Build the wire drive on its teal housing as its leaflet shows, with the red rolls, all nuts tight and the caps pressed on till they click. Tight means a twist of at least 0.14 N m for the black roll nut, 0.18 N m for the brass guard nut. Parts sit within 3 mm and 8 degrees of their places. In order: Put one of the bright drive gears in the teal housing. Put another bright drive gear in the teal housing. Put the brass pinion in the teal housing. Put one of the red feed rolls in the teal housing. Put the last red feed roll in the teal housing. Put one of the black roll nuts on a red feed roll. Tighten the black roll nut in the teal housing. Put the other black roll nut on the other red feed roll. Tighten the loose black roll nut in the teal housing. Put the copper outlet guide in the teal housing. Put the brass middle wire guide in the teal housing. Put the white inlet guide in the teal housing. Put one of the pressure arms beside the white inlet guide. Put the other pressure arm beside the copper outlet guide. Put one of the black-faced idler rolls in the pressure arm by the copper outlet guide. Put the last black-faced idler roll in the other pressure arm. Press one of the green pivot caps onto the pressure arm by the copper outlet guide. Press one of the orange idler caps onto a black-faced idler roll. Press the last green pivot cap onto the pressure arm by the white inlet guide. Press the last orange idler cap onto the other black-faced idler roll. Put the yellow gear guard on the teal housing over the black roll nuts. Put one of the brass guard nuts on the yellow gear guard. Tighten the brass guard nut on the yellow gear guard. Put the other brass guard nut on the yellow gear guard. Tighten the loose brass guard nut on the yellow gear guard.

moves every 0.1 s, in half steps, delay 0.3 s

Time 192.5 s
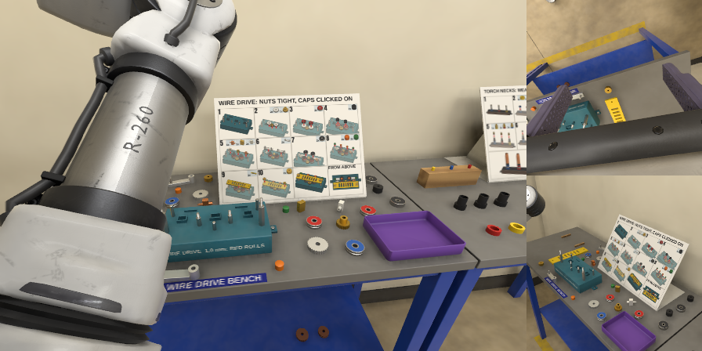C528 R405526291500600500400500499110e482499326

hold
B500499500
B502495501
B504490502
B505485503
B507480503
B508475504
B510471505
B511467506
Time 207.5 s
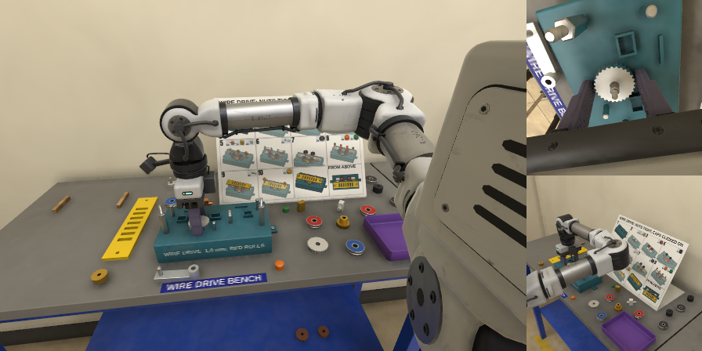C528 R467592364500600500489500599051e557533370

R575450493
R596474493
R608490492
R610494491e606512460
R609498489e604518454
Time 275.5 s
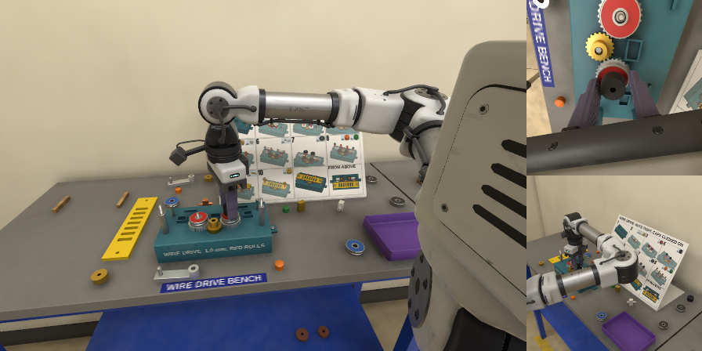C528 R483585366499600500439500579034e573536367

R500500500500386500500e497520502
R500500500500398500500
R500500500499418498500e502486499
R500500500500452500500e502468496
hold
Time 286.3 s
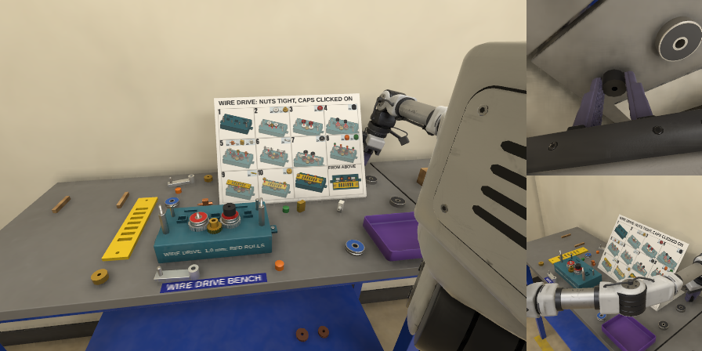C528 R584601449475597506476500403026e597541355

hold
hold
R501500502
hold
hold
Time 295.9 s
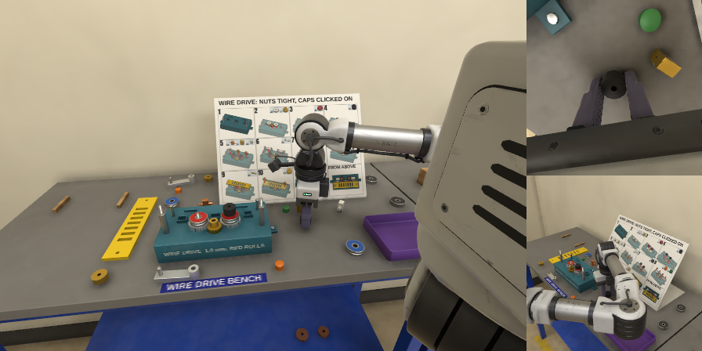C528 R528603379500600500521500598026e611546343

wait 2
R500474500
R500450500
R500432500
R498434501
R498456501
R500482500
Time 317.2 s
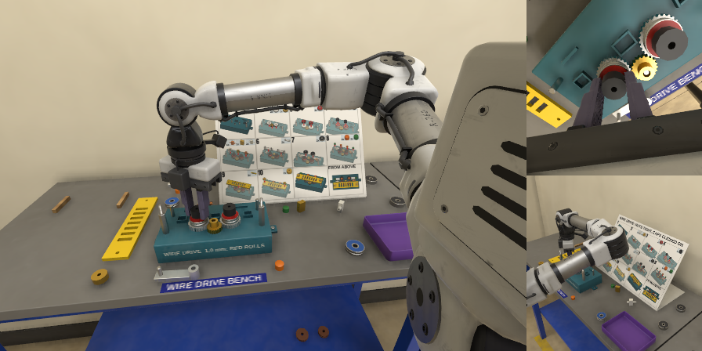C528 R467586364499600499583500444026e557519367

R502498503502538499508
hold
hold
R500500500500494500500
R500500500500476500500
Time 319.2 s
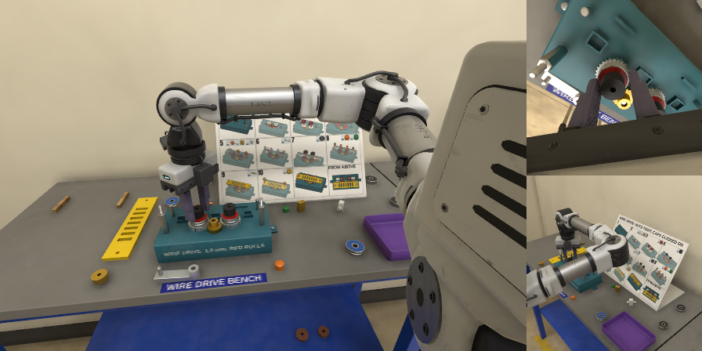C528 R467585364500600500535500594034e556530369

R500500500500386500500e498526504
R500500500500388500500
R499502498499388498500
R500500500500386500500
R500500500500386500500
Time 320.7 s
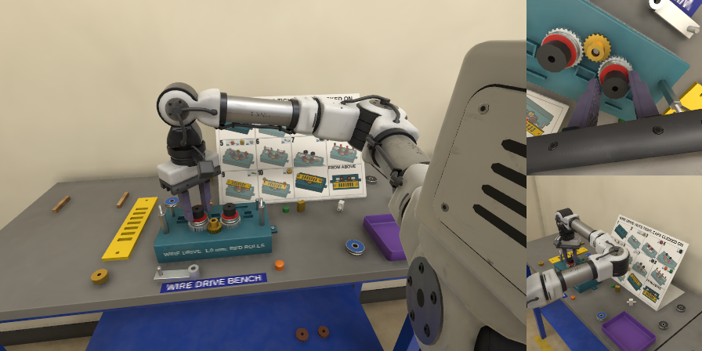C528 R467585364500600500440500420034e555540371

R500500500500500500466
hold
hold
hold
hold
hold
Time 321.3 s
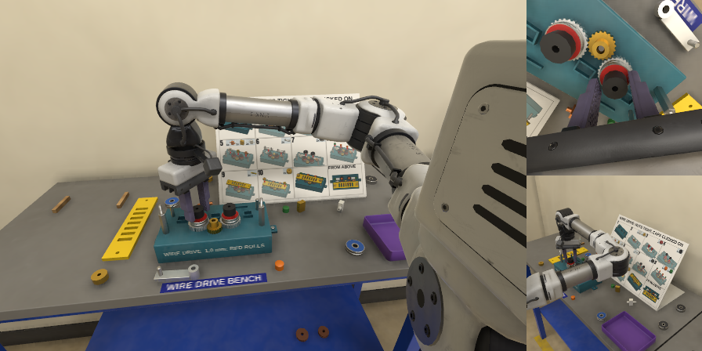C528 R467585364500600500446500416027e555540371

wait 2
R501500502500524500500e503506501
R501500502501550502500
R501500502501580502500
R501500502501602502500
R501500502501614502500
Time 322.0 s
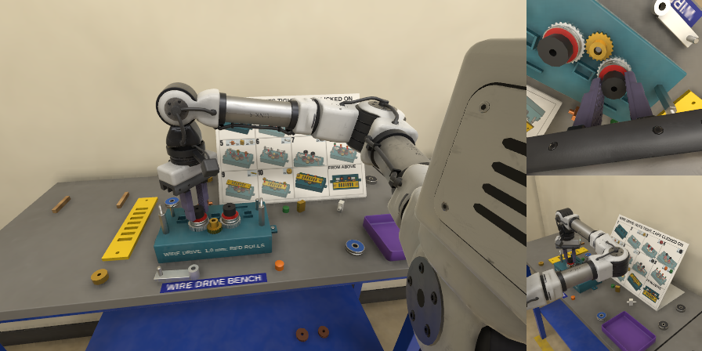C528 R467585364500600500433500426026e555541371

R501500502501618502500
R501500502501618502500
R501500502503618501500e502490499
R501500502503616501500
R498500501503616501500
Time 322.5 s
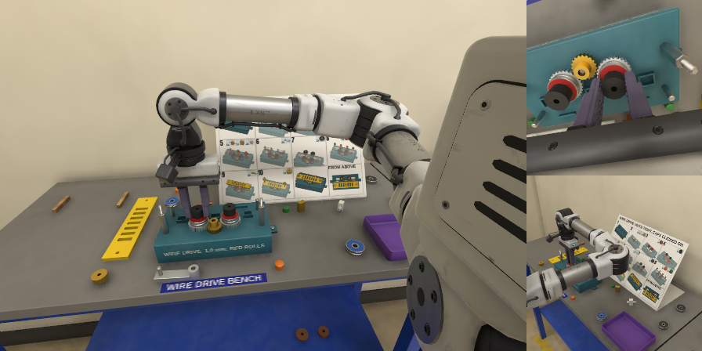C528 R467585364500600499401500513026e556537371

R498500501503616501500
R499500503503616501500
R499500503503616501500
R499500503503616501500
R499500503503616501500e501484497
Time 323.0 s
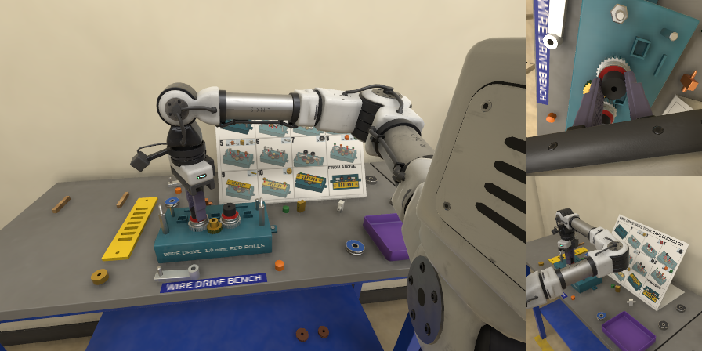C528 R467585364500600499460501591026e556534370

R499500503503616501500
R499500503503616501500
R499500503503616501500
R499500503502616499500
R499498503502616499500
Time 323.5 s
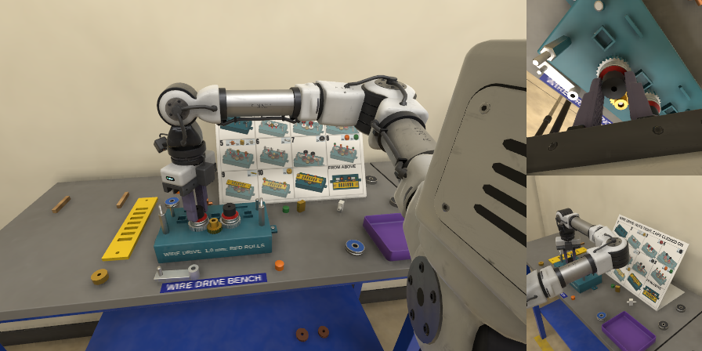C528 R467585364500600499557501582026e557530369

R501498504502618499500e498474494
R501498504502618499500
R501498502502620499500
R500498500501616502500
R500500500500596500500e497480495
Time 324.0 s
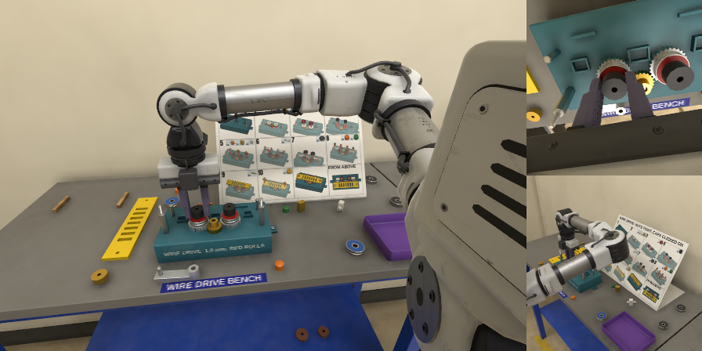C528 R467585364500600500600500494028e557523368

R500500500500572500500
R498500501500540500500
hold
hold
R498500501500504500514
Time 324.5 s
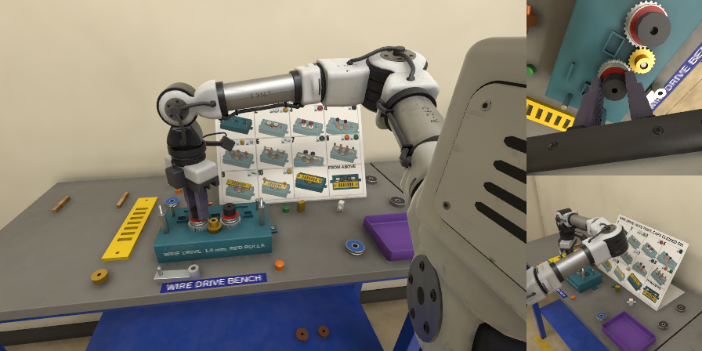C528 R467585364500600500571500430027e556518367

R497500499500504500508
hold
hold
hold
hold
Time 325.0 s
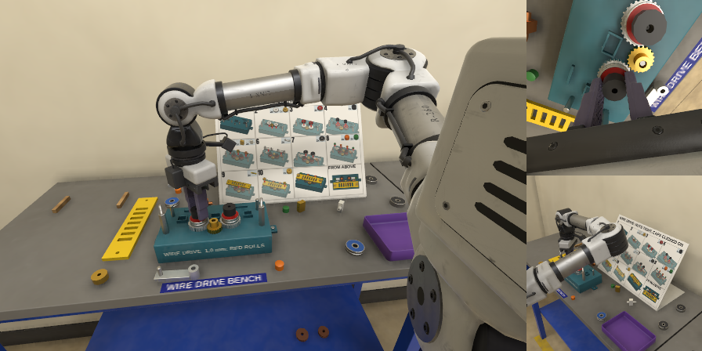C528 R467585364500600500570500429033e556518367

hold
hold
R500500500500500500504
hold
hold
hold
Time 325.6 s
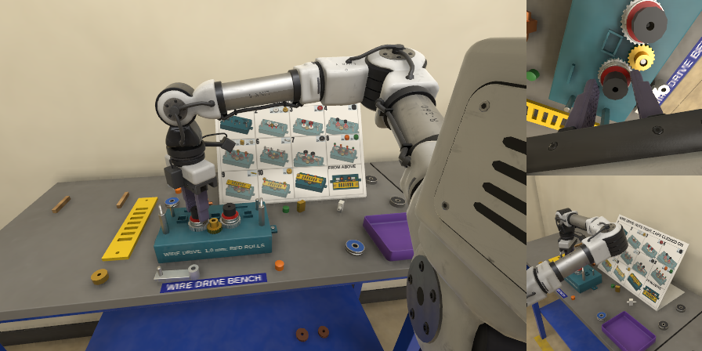C528 R467585364500600500570500428034e556518367

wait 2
R501478502500498500500
R499458503498492501490
R497456514497470502500
R494468523495446503500
R493488529495430503500
R494506531495424503500
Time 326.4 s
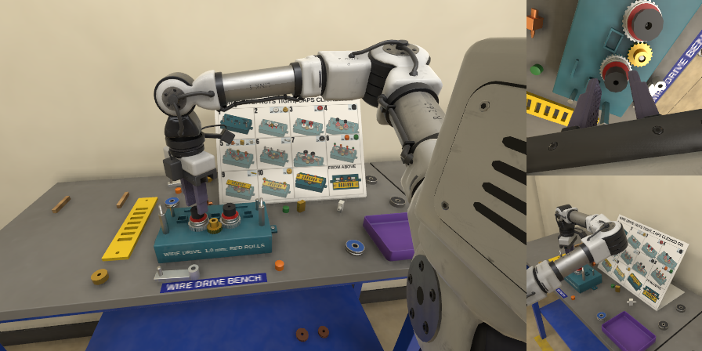C528 R466579365499600499576500435034e557516366

R495516532494422502500
R494516533491420501500
R494516533492420498500e476540511
R495516532492422498500
R496516534493422497500
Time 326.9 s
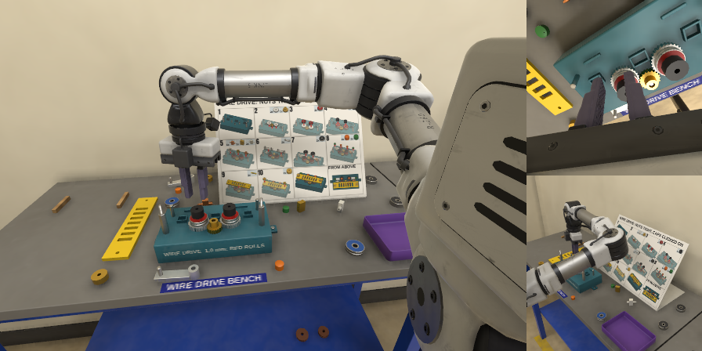C528 R465580373500600492600500496024e555525369

R496514534493422497500
R496514534495420496500
R497516536494420494500
R499516537496422493500e464486497
R499514537496422493500e468480495
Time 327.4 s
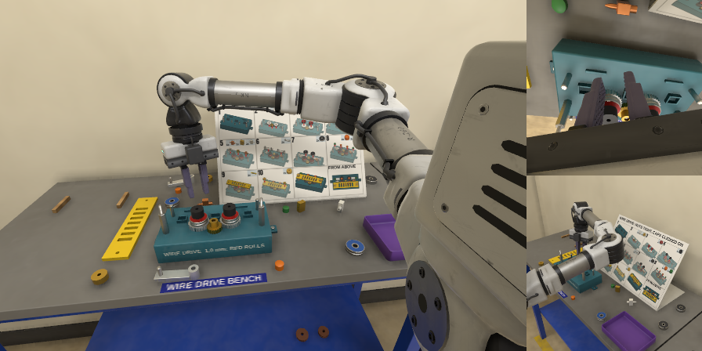C528 R464584382509599488579500561024e547531370

R499512537497422492500
R496514537499422491500
R496516537500424493500
R495516535500428493500
R497520528501448494500
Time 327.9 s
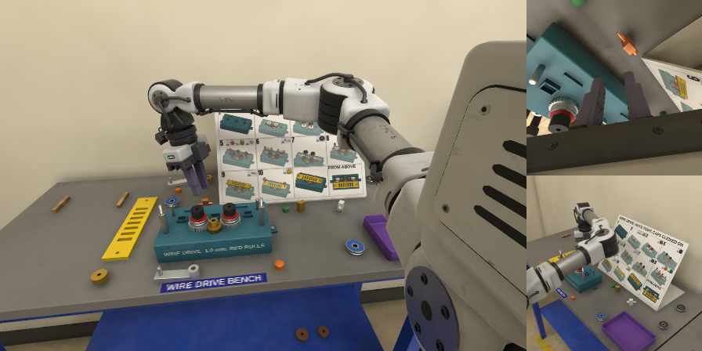C528 R464588392522598495522500598024e537530370

R497526517501468497500
R500520507502486499500
R501508502500494500500
hold
hold
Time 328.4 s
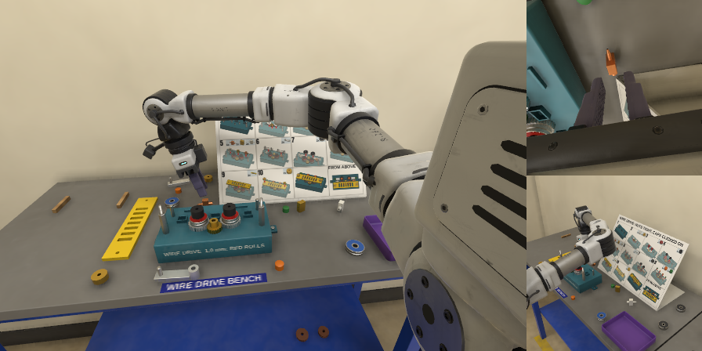C528 R463593397525597505481500598024e534532370

R501506497500504500500
R502514496500506500500
R502526496
R502534499500502500500
R500534500
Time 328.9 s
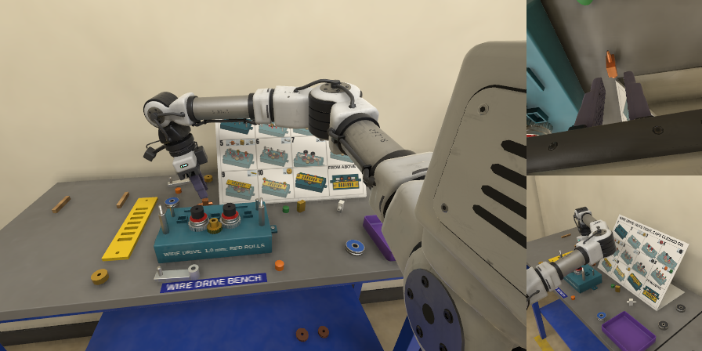C528 R463594397525597504483500598024e535532370

R498528501
R500516500
R500508500
hold
hold
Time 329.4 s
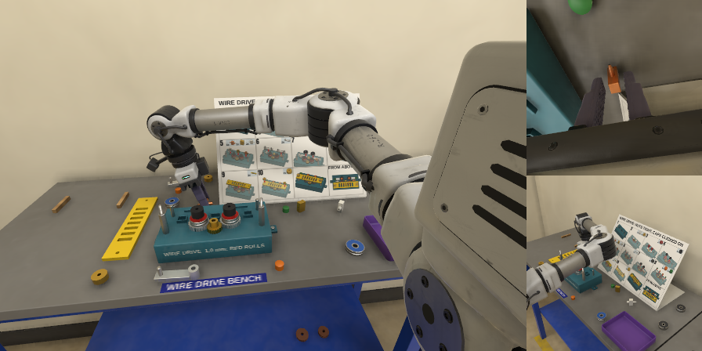C528 R463601397525597504483500599024e535536370

R500500500500500500476
hold
hold
hold
hold
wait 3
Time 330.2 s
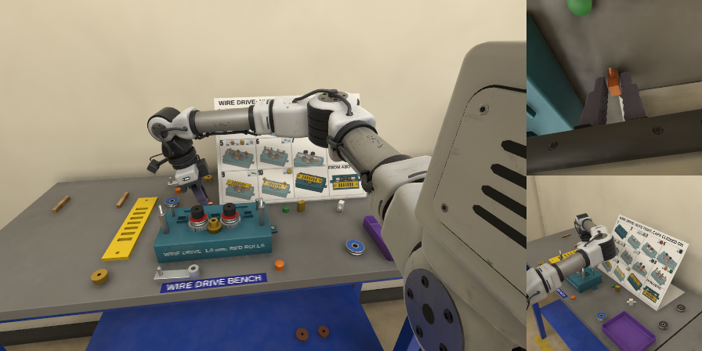C528 R463602397525597504483500599011e535536370

R500474500
R500450500
R500430500
R500432500e496458493
R500454500e498468494
Re498484497
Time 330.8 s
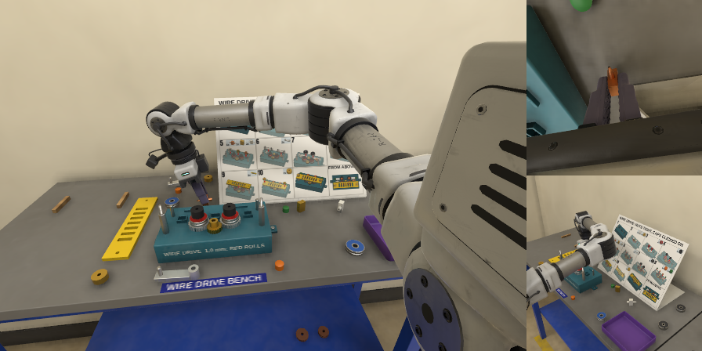C528 R463595397525597504483500599011e535532370

hold
hold
R514496488500502500500
R531494474
R551488458500502500500
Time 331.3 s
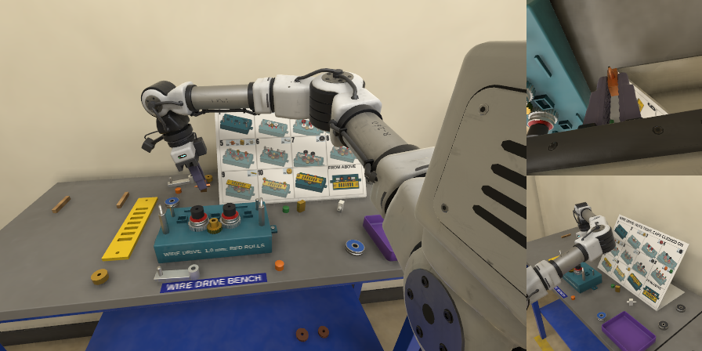C528 R463588397525597504483500599011e535527369

R566486448500504500500
R575484440
R578484437499504498500
R577482439499504498500
R572484442497504499500
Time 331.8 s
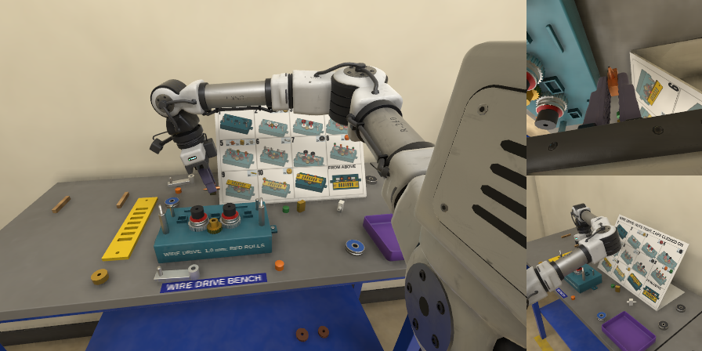C528 R474585388525597505486499599011e550523369

R556488455497504499500
R540492466
R519496482
R507498493
hold
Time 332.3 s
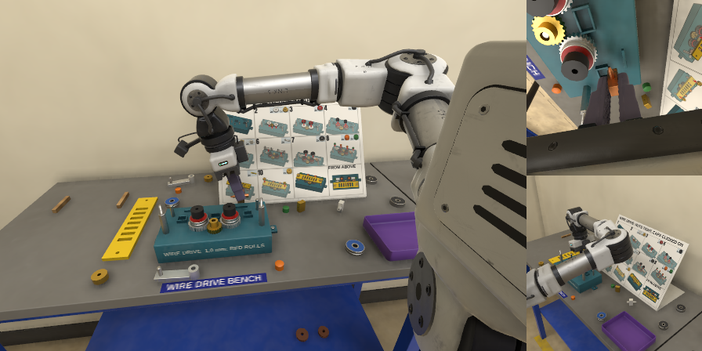C528 R491581374525597503488499599011e567519365

hold
R502508499492502503500
R501516497484502508500
R502522499481502511500
R500518500482500512500
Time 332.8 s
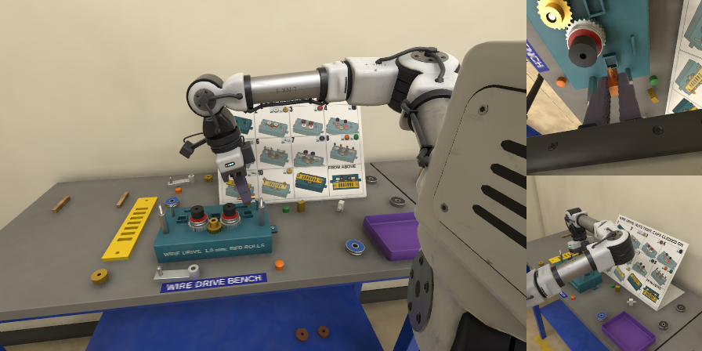C528 R493581372525597501489502599011e568520365

R500514500488500508500
R500512500
R500512500
R501508502
R503504505
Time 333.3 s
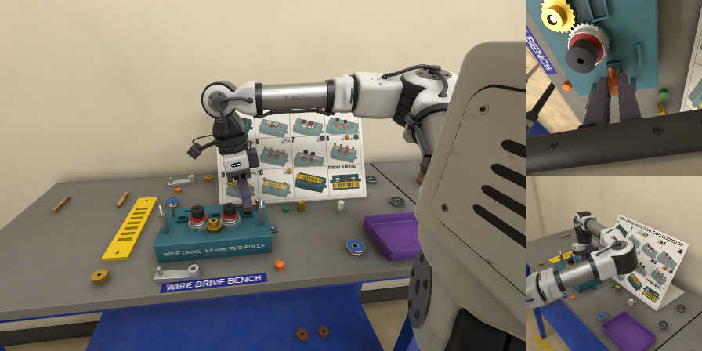C528 R493586372518598489489513599011e572526365

R506502506502500499500
R505502504508500494500
R504502502519500489500
R501504502523500487500
R500506500519500489500
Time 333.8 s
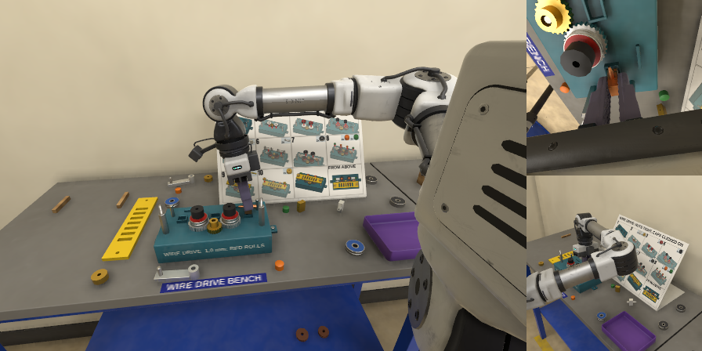C528 R494587372518598491489511599011e572526365

R500510500510500493500
R500514500
hold
hold
R502504499502500499514
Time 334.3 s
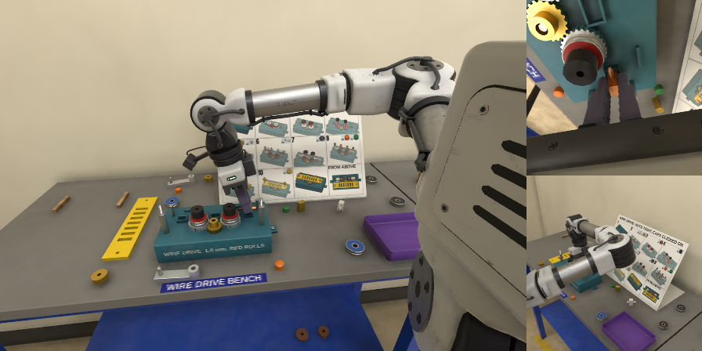C528 R493589372525597502490500599011e568523366

R502504499502500499507
hold
hold
hold
hold
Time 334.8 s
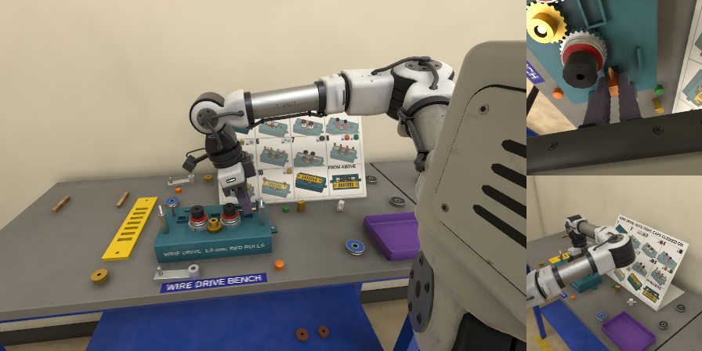C528 R493589372526597503490499599011e568523366

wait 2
R501480502
R505460504498498501506
R522448514499492506500
R542454527497482509500
R564486541496474512500
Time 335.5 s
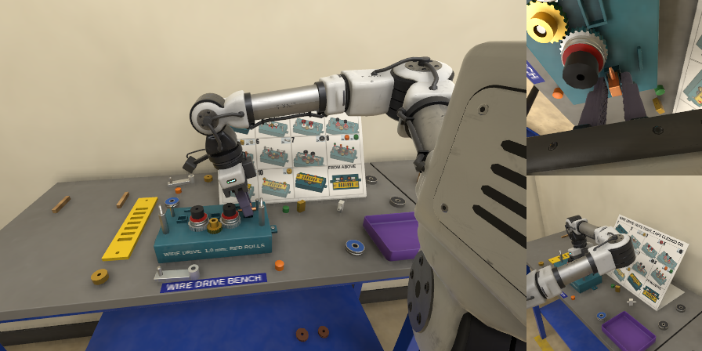C528 R494587372526597503489499599018e568521365

R577522549496468515500
R581544552494466516500
R581546552494466516500
R579544548494468516500e583564458
R575540546493470514500e570560460
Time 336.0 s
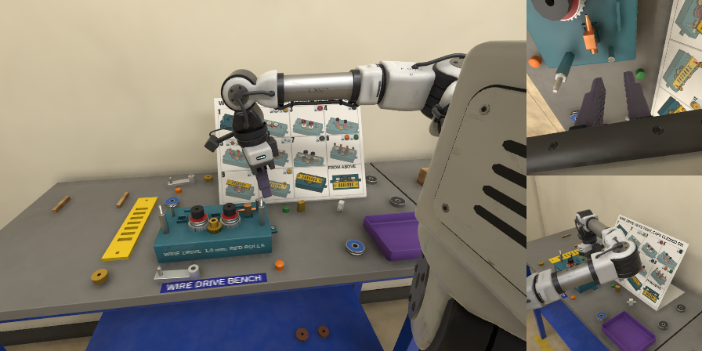C528 R508583381514599504470500595024e589526357

R559532537493476512500e546538469
R543522524496482508500e529524478
R522510512
hold
hold
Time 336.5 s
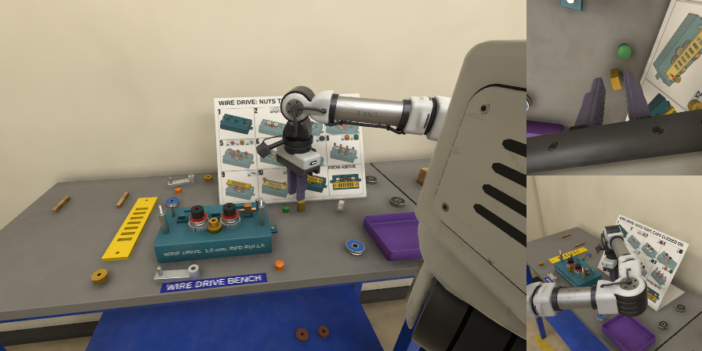C528 R525593392501600501447500585024e605538349

hold
hold
R499516498500498500500
R499532498
R500540500
R500536500
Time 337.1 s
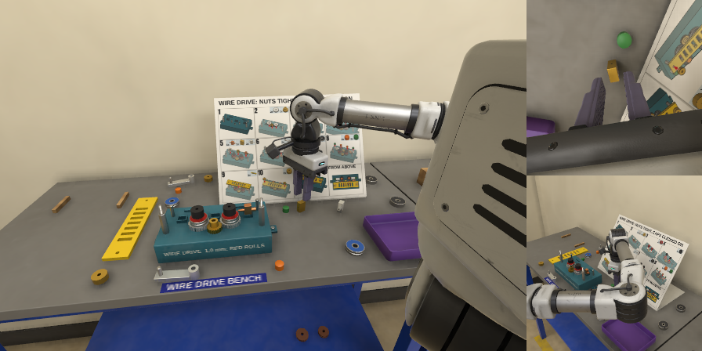C528 R527595393500600500444500583024e605539348

R500524500
hold
hold
hold
R500498500500500500476
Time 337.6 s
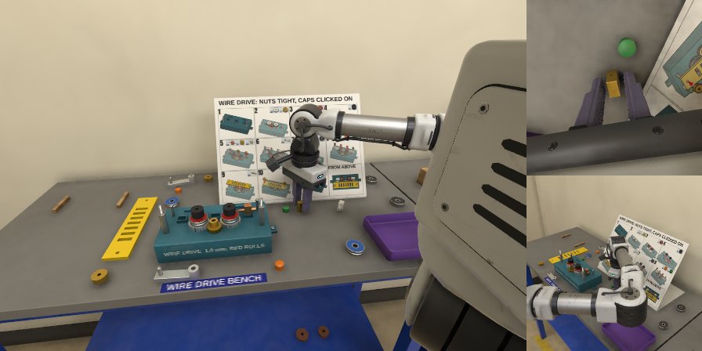C528 R527602393500600500444500583024e605543348

hold
R500500500
hold
hold
hold
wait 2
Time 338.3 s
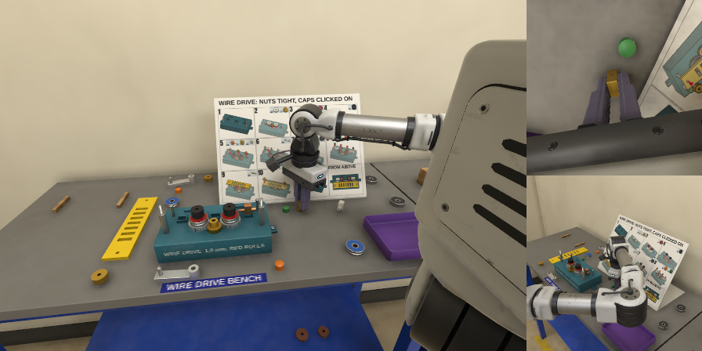C528 R527602393500600500444500583011e605542348

R500476500
R500450500
R500432500
R499432498
R500454500
R498482501
hold
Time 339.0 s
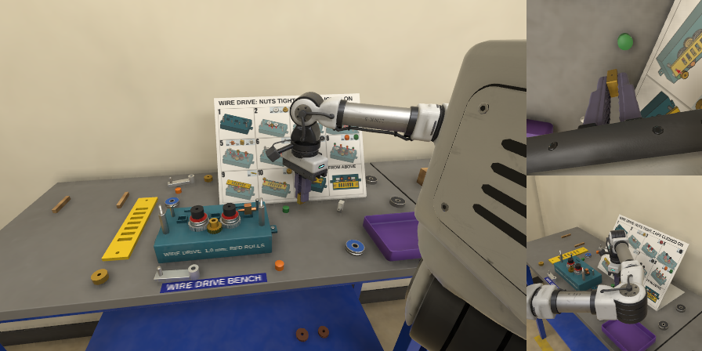C528 R527592393500600501444499583011e605536348

hold
R496480498
R487462495500504500500
R458460480500512500500
R427472467500520500500
